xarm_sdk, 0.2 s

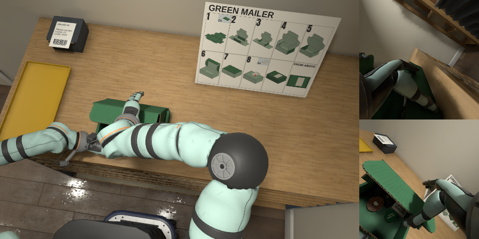R 476 -33 202, 10 1 -99, 99 -1 10, 81, tips 13 -5 103, 20 107 94, 3 112 99. L 405 37 40, 22 -32 -92, 11 95 -31, 81, tips 13 11 103, 18 -88 105, 4 -90 105. Base. Camera 214 -200 950, 34 5 -94, 14 -99 0
right.set_servo_cartesian([475.9, -32.7, 201.7, 174.1, -0.5, 89.4])
right.set_gripper_position(850)
right.move_thumb(13.2, -5.3, 103.2)
right.move_index(20.0, 107.4, 94.4)
right.move_middle(3.3, 112.3, 98.5)
left.set_servo_cartesian([405.4, 37.5, 39.7, -161.6, 14.2, 177.8])
left.set_gripper_position(850)
left.move_thumb(12.6, 10.7, 103.2)
left.move_index(18.0, -87.5, 104.8)
left.move_middle(3.6, -89.7, 105.2)
base.move(0.0, 0.0, 0.0)

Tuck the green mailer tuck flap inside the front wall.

right.set_servo_cartesian([475.3, -32.5, 203.2, 174.0, -0.5, 89.4])
right.move_thumb(13.2, -4.8, 104.7)
right.move_index(18.5, 91.8, 102.9)
right.move_middle(3.3, 90.3, 105.0)
left.set_servo_cartesian([400.9, 45.7, 41.6, -161.6, 14.2, 178.1])
left.set_gripper_position(846)
left.move_thumb(12.6, 10.9, 103.3)
left.move_index(18.0, -89.5, 104.8)
left.move_middle(3.2, -89.4, 105.3)
